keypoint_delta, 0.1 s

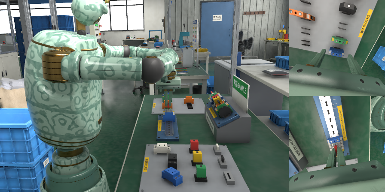R 102 338 1122, -1 100 0, -100 -1 8, 6. L 129 360 1493, 0 100 0, -100 0 8, 70. Base. Camera 427, -1 26 97, 100 3 0

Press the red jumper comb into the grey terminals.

R499500500496501500507501499 L500500500 B500500500
